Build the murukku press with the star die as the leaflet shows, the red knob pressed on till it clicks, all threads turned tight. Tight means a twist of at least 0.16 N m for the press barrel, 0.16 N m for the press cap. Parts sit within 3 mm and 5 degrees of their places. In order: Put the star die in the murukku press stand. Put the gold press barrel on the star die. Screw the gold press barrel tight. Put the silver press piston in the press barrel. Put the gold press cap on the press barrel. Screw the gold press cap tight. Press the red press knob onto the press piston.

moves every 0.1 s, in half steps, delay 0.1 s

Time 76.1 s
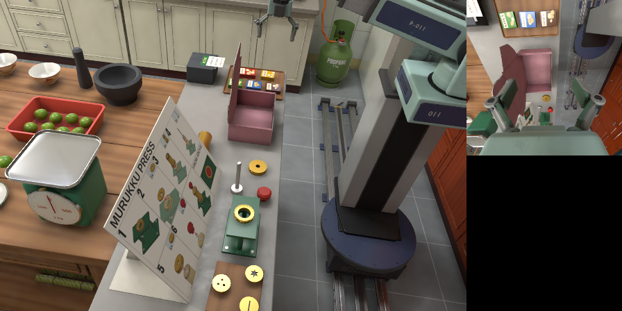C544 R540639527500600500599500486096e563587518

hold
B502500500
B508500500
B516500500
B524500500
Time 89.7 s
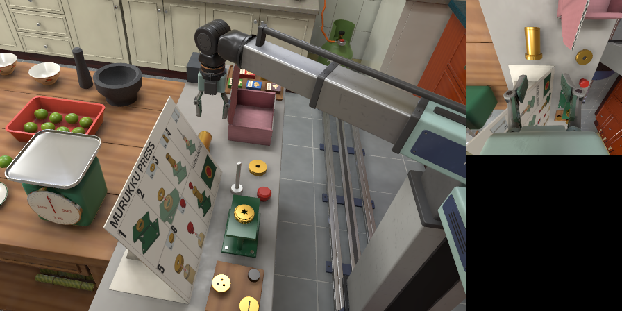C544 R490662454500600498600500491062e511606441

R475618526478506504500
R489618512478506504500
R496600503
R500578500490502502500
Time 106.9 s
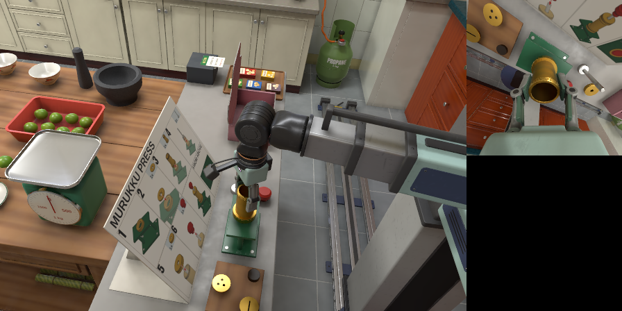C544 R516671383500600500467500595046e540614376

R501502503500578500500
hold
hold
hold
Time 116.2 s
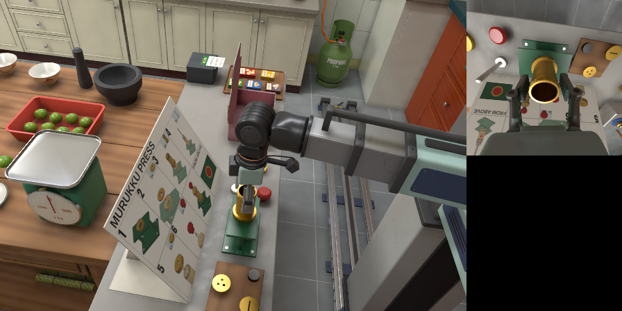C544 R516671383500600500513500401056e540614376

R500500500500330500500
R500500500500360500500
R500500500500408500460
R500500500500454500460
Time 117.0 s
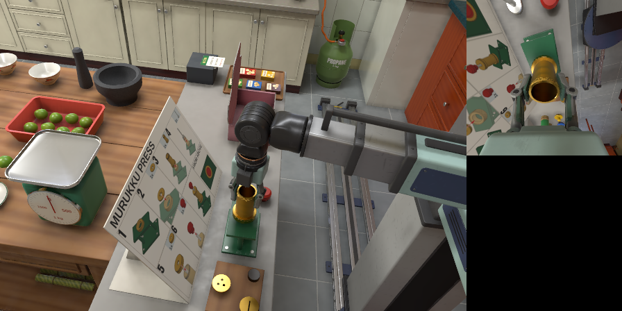C544 R516671383500600500593500464046e539614376

R500500500500578500490
R500500500500624500500
R500500500500652500500
R500500500500664500500
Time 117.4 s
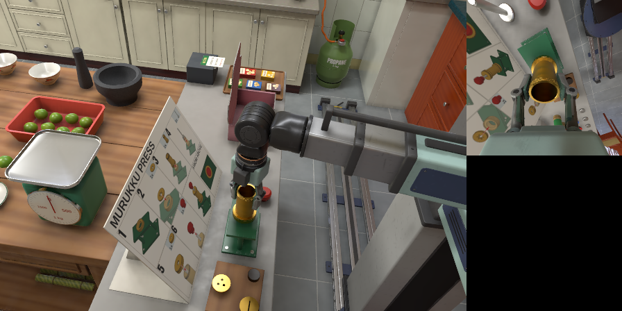C544 R516671383500600500579500439046e540614376

R499502502500670500500
R499502502500672500500
R499500502500672500500
R499500502500670500500
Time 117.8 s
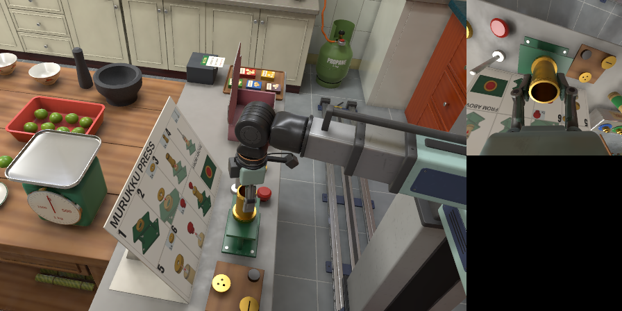C544 R516672383500600500505500400046e540614376

R499502502500670500500
R499502502500670500500
R499502502500672500500
R499502502500672500500
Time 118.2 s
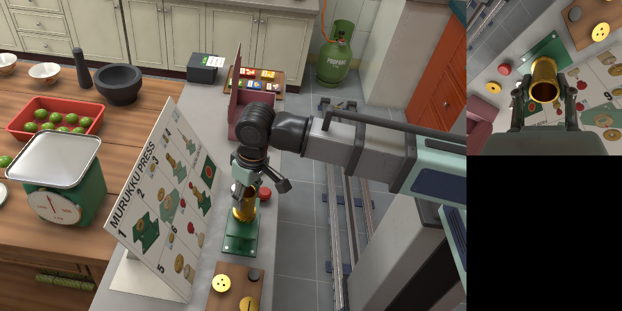C544 R516672383500600500426500433046e540614376

R499502502500672500500
R499502502500670500500
R499502502500670500500
R499500502500670500500
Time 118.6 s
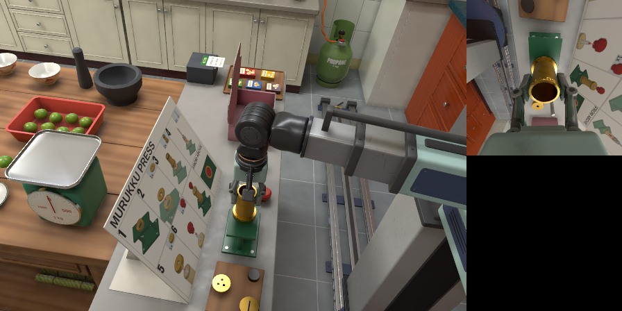C544 R516672383500600500401500516046e540614376

R499500502498672499500
R499500502498672499500
R499502502498672499500
R499500502498640499500
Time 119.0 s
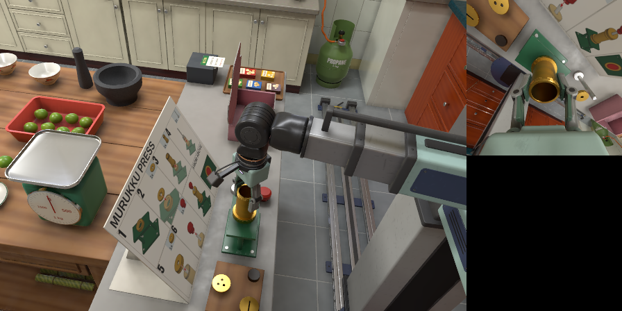C544 R516672383500600500450500587046e540615376

R499500502500592500500
hold
hold
hold
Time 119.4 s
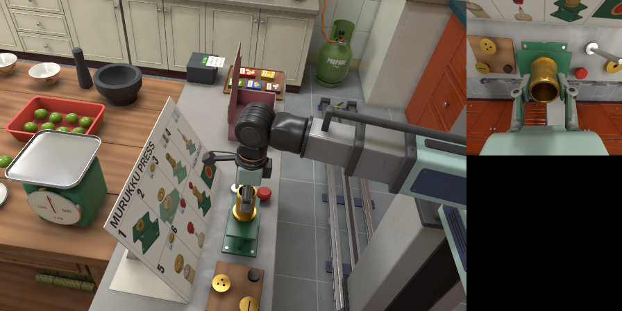C544 R516672383500600500508500600046e540615376

hold
R500500500500500500511
hold
hold
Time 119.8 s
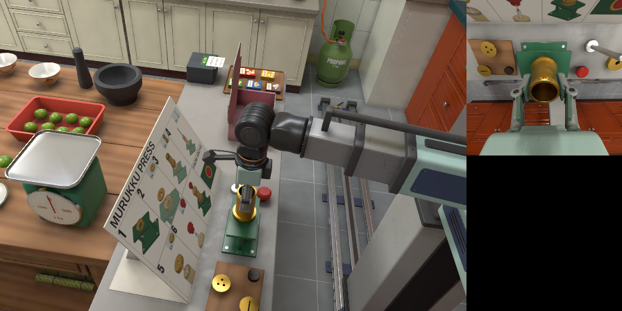C544 R516672383500600500511500599047e540615376

R500500500
hold
R500500500500468500500
R500500500500422500500
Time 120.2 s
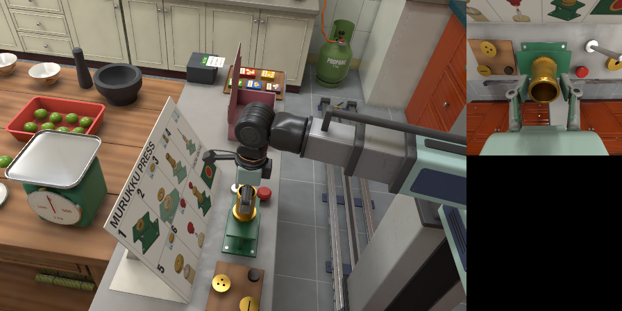C544 R516672383500600500510500599057e540615376

R500500500500376500500
R500500500500348500500
R500500500500336500500
R500500500500330500500
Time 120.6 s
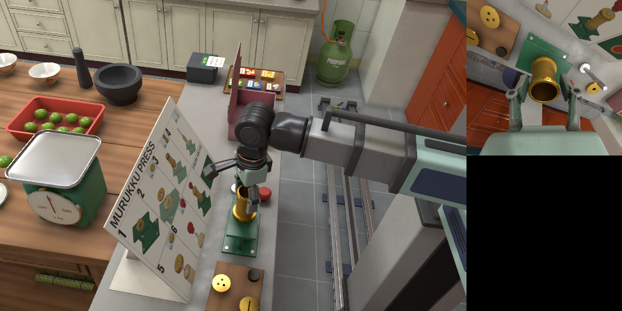C544 R516672383500600500452500588057e540615376

R500500500500330500500
R500500500500330500500
R500500500500330500500
R500500500500328500500
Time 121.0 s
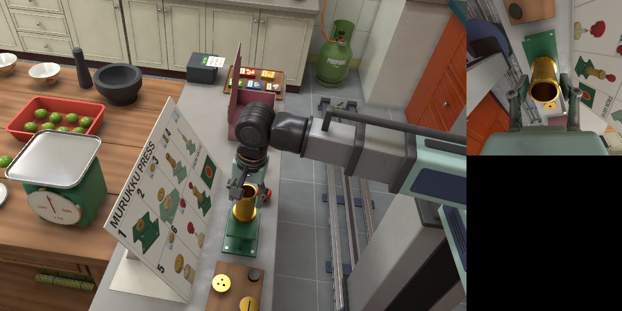C544 R516672383500600500402500519057e540615376

R500500500500328500500
R500500500500328500500
R500500500500330500500
R500500500500330500500
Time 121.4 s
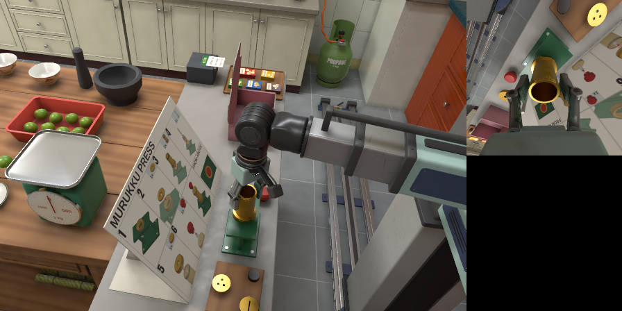C544 R516672383500600500424500435057e540615376

R500500500500330500500
R500500500500328500500
R500500500502328501500
R500500500502328501500
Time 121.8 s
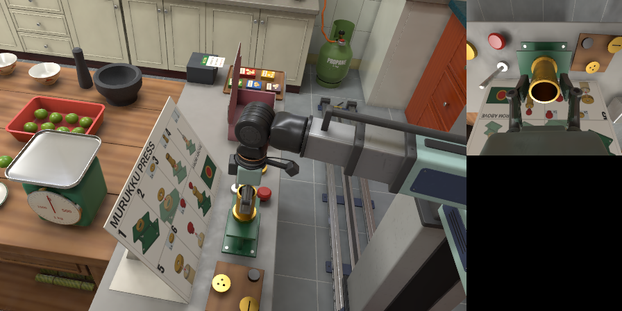C544 R516672383500600500503500400057e540615376

R500500500502330501500
R500500500500330500500
R500500500500360500500
R500500500500408500460
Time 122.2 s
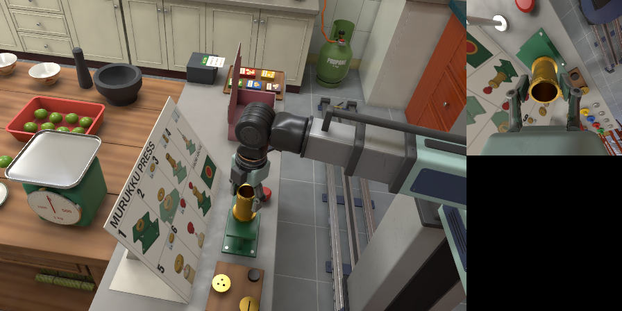C544 R516672383500600500579500439057e540615376

R500500500500454500460
R500500500500482500460
R499500502500494500460
R499500502500498500490
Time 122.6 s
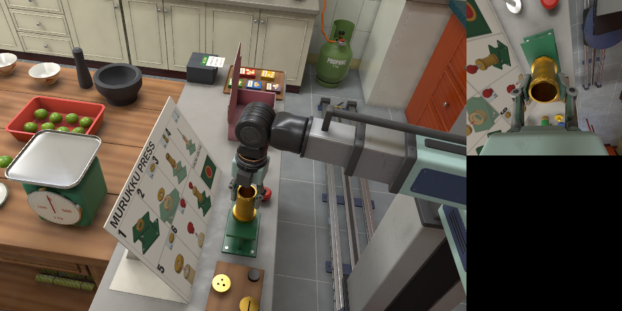C544 R516672383500600500593500464046e540615376

R499500502500530500490
R499500502500578500490
R499502502500624500500
R499502502500652500500
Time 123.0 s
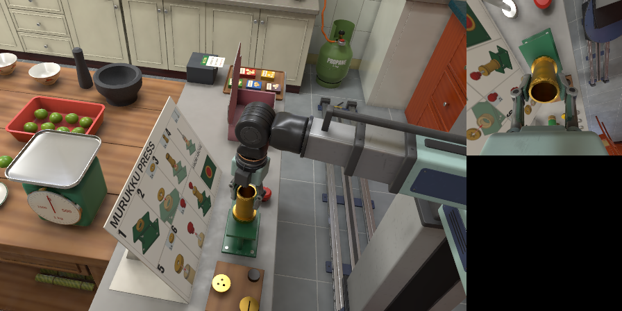C544 R516672383500600500585500447046e540615376

R499502502500664500500
R499502502500668500500
R499502502500670500500
R499502502500670500500
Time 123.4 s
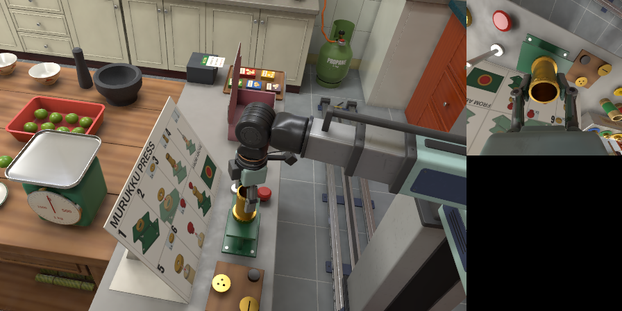C544 R516672383500600500518500402046e540615376

R499502502500670500500
R499502502498670499500
R499502502498670499500
R499502502498670499500
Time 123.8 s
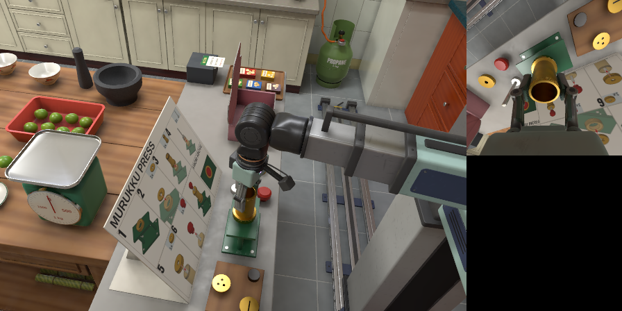C544 R516672383500600500436500423046e540615376

R499502502500672500500
R499502502500672500500
R499502502500672500500
R499502502500670500500
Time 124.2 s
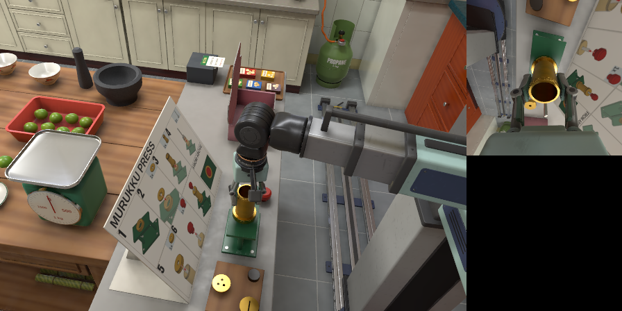C544 R516672383500600500400500501046e539615376

R499502502500652500500
R499502502500626500500
R499500502500598500500
R499500502500580500500
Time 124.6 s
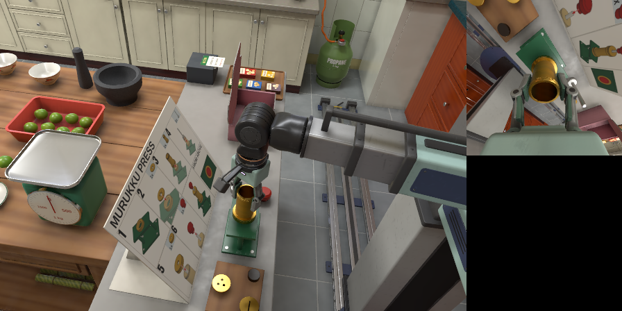C544 R516672383500600500428500570046e540615376

R499500502500566500500
R499500502500558500500
R499500502500546500500
hold
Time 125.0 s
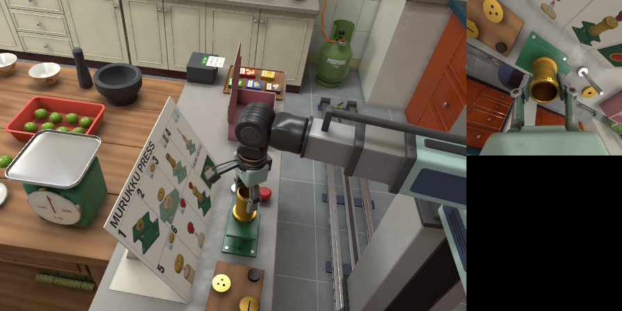C544 R516672383500600500456500590046e540615376

hold
hold
hold
hold
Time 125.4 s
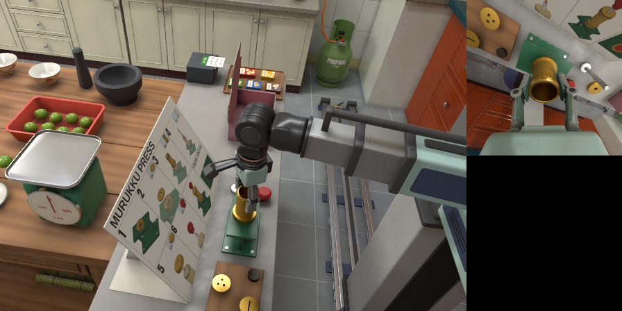C544 R516672383500600500464500593046e540615376

R499500502500514500500
R499500502500526500500
R499500502500534500500
R499500502500534500500
hold
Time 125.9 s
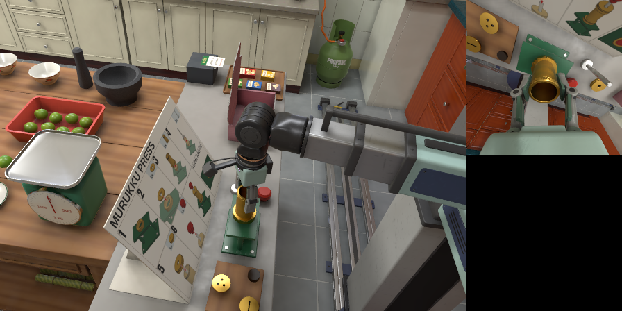C544 R516672383500600500472500596046e540615376

R499500502500516500500
hold
hold
hold
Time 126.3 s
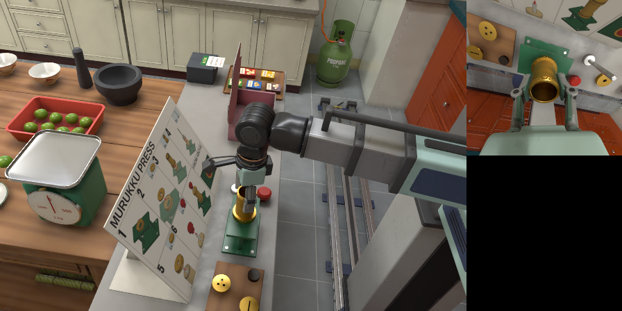C544 R516672383500600500482500598046e540615376

hold
R499500502500504500514
hold
hold
hold
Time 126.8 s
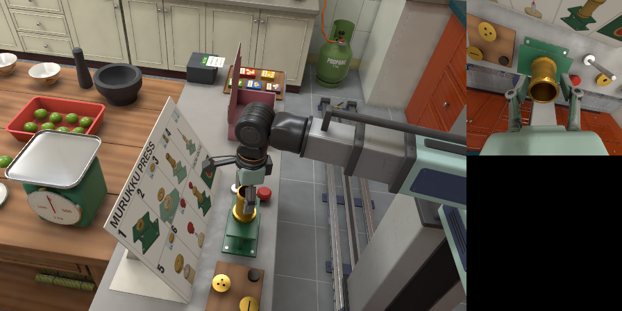C544 R516672383500600500483500598060e540615376

hold
hold
R501496498500496500500
R501488498500490500500
R500466500500474500500
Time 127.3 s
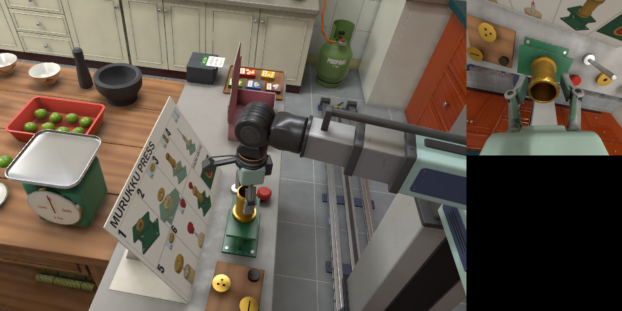C544 R516672383500600500482500598060e540615376

R499442502500456500500
R500418509500434500500
R499404520500418500476
R498412544500408500500
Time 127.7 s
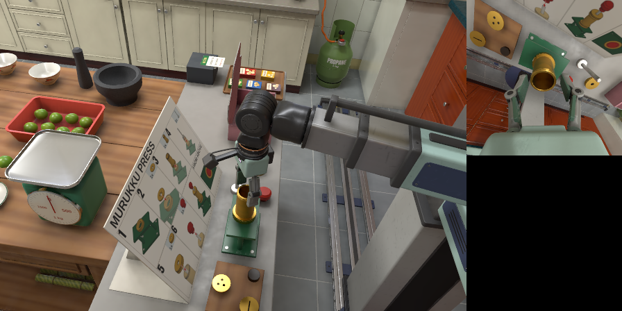C544 R516663384500600500460500592060e540609376

R494434573500402500500
R491470601502400501500
R487504621502398501500
R487534629502400501500
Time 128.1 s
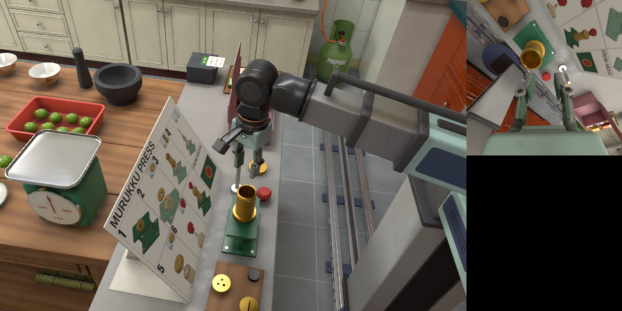C544 R515654394500600500421500561036e538600384

R488556627501404498500
R490570610501416498500
R492572588501430498500
R496566561502452501500
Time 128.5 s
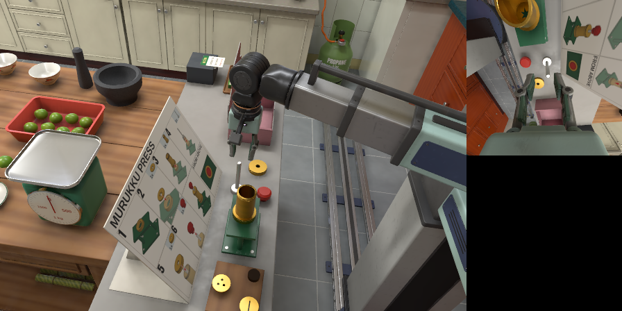C544 R513662413500600500401500517036e535605400

R497554537502470501500
R500538518
R499524506
hold
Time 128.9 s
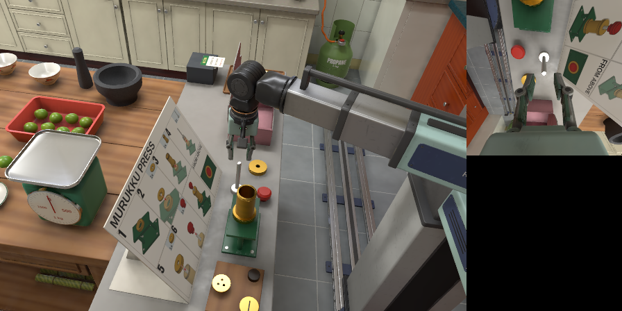C544 R512670419500600500400500500036e534612407

R500506500
hold
hold
R500508500
R502520501
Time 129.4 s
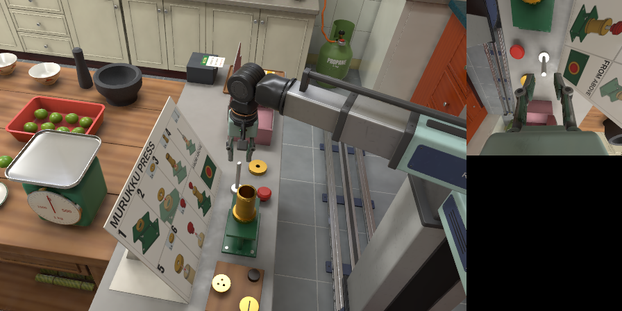C544 R512671419500600500400500499036e534614407

R502542501
R502558501
R499564502
R500558500
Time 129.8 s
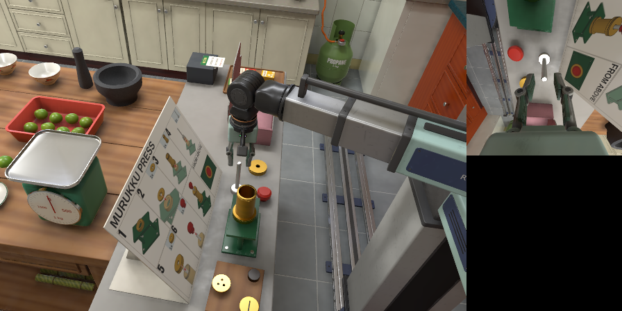C544 R512677419500600500400500499036e534618407

R500540500
R500526500
hold
hold
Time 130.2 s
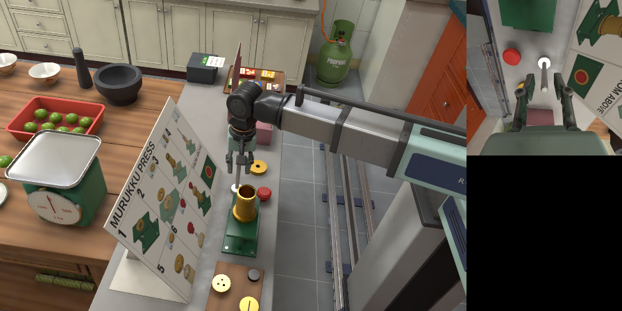C544 R512683419500600500400500499036e534624407

hold
hold
R500500500500500500464
hold
hold
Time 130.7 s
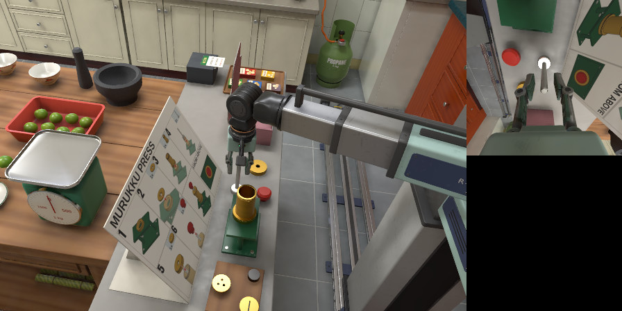C544 R512684419500600500400500499036e534625407

hold
hold
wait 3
R500496500500498500500
R501488498500492500500
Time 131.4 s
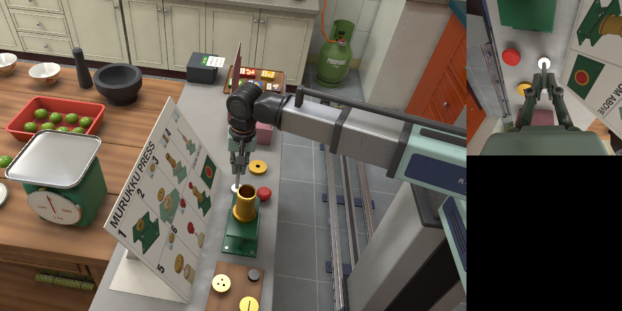C544 R512684419500600500400500499011e534625407

R501468494500478500500
R502444488500462500500
R502414474500444500500
R504388462500430500500
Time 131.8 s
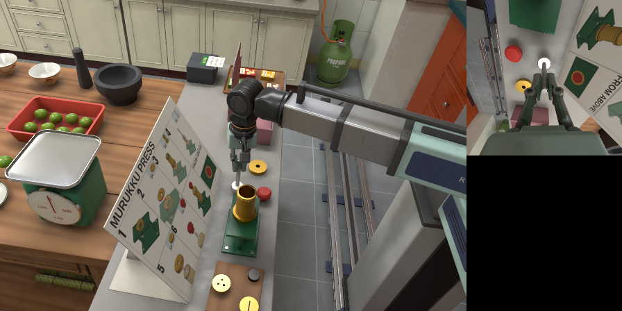C544 R513679418500600500401500488011e534622406

R504370448500420500500
R506360440500416500500
R506358436498414499500
R507358434498412499500
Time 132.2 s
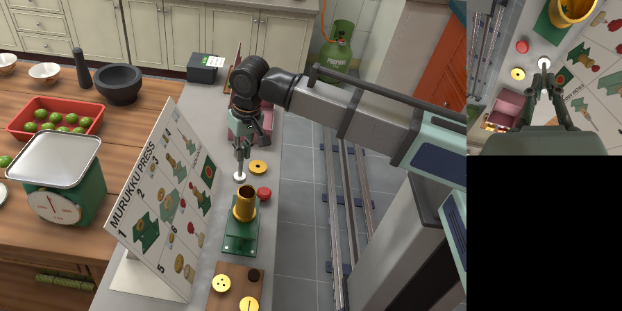C544 R513660411500600500414500449011e535607401

R506368427498412499500
R507384416500412500500
R509416404500414500500
R510448395500420500500
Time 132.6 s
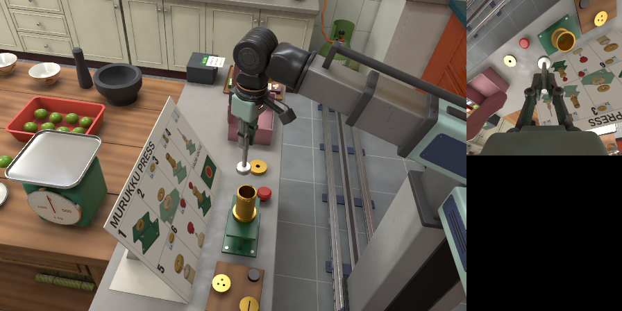C544 R514640400500600500446500416011e536589392

R509480404500432500500
R506500422500448500500
R503510450497466501500
R501510471497480501500
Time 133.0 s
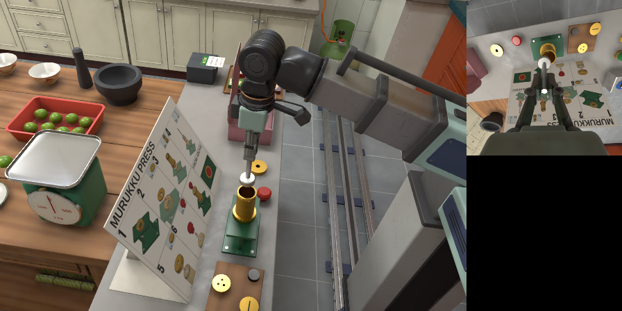C544 R516636385500600500478501402011e538585379

hold
hold
hold
R500500500
hold
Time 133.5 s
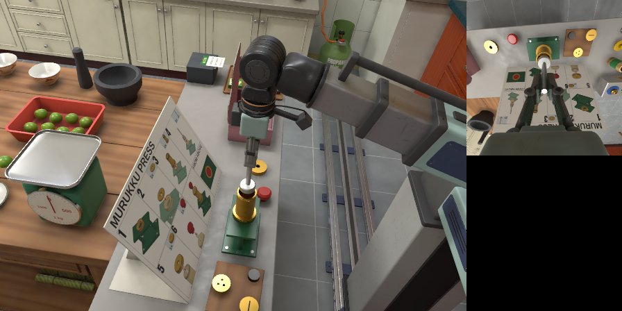C544 R516637383500600499484499401011e539586376

hold
R502502501
R502508501
R502516501
R500524500
R500534500
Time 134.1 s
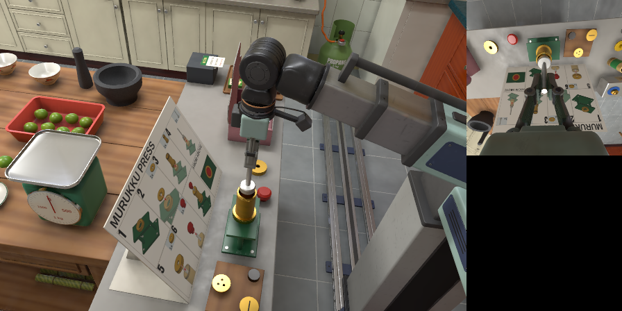C544 R516639383500600499484499401011e539587376

R500544500502500501500
R500560500
R500576500
R500582500
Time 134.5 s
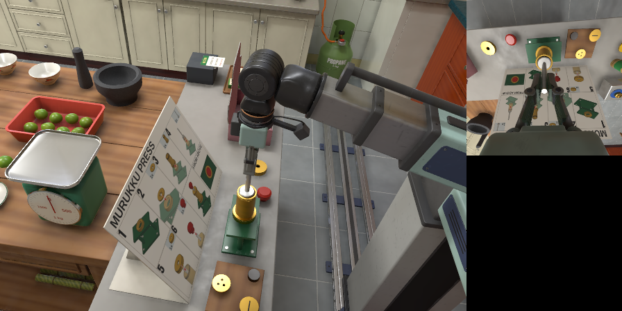C544 R516645383500600500484500401011e539592376

R500580500
R500562500
R500544500
R500526500
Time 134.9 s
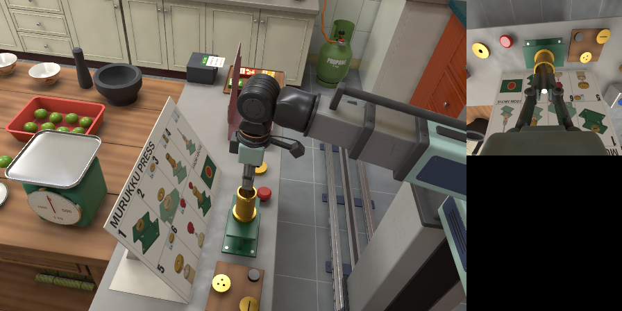C544 R516657383500600500484500401011e540602376

R500514500
hold
hold
hold
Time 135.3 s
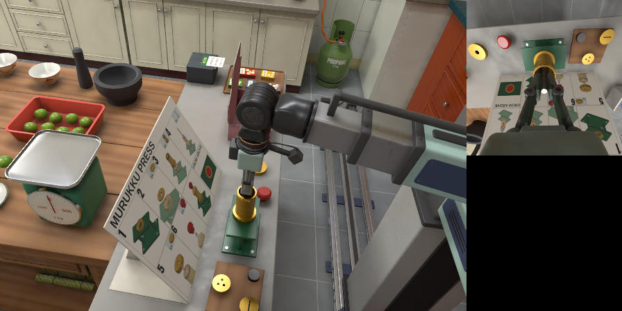C544 R516660383500600500484500401011e540605376

R500504500500500500529
hold
hold
hold
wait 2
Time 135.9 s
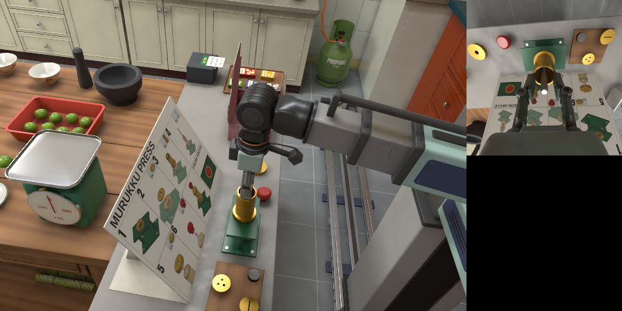C544 R516661383500600500484500401041e540606376

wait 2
R500494500501498498500
R502486501501494498500
R505470503500482500500
R513458509500468500500
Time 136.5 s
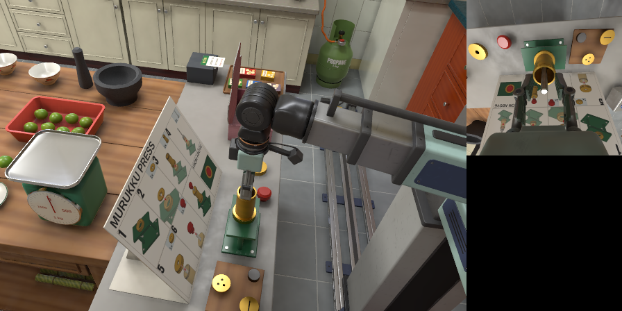C544 R516660383500600500485500401040e539605376

R535460525500452500500
R558476541500440500532
R581508562500432500500
R594534580500430500500
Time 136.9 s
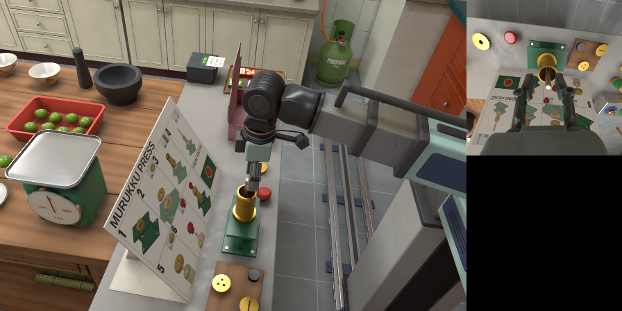C544 R520655386500600500505500400040e543600378

R587556597500428500500
R568568612500428500500
R537574625501426498500
R508576637503426499500
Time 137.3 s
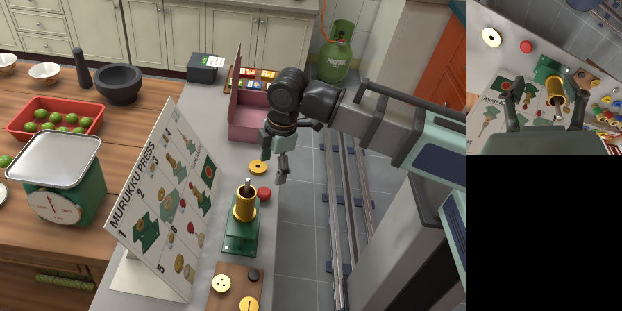C544 R533661399500600500541500409072e555606389

R488578645503426499500
R479580649502426501500
R476582645500428500500
R477584637500430500500
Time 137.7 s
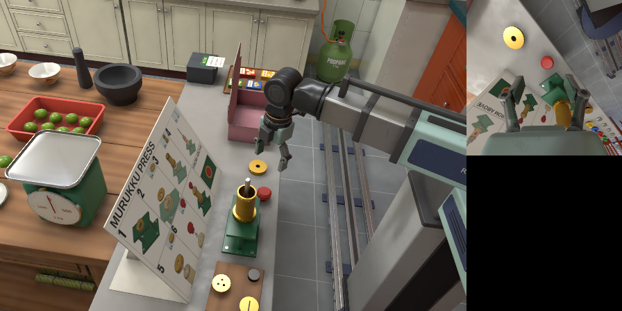C544 R533673420500600500573500431072e553616407

R481586612502438501500
R485584585502450501500
R492574550502466501500
R495562527503480499500
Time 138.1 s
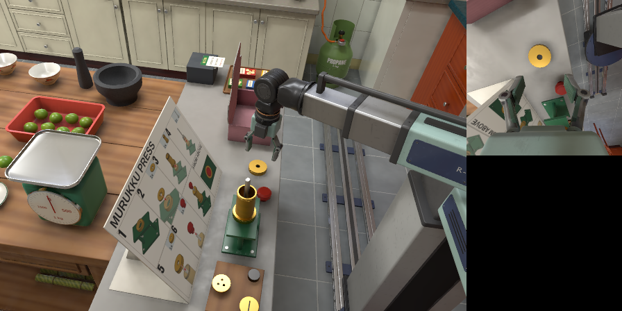C544 R529686439500600499591500459072e549627424

R499542511
R500526504
R499512502500498500500
hold
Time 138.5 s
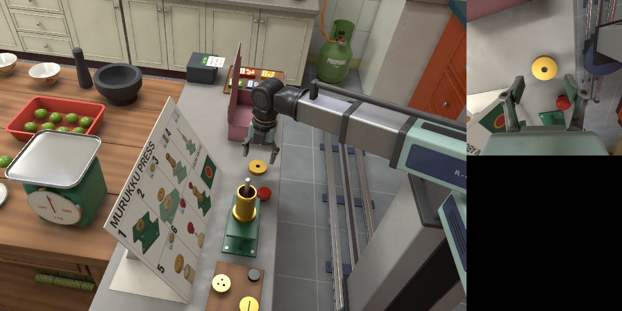C544 R529694442500600500595500467072e548633427

hold
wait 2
R500508500
R502518501
R502536501
